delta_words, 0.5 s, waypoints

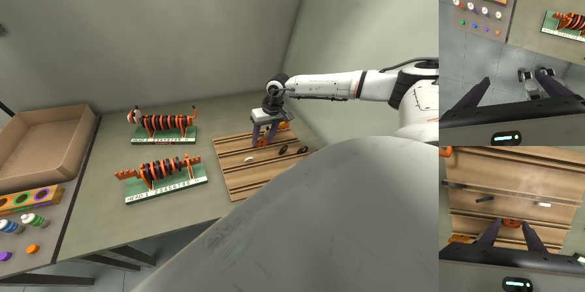R 185 527 481, 0 100 0, -97 0 -25, 60. L -399 245 -21, 0 100 0, 79 0 61, 128. Base. Head -38 49. Camera 588, 0 76 65, 100 0 0

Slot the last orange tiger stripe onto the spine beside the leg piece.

R down 21 tipaway 0 L right 0 B500500500
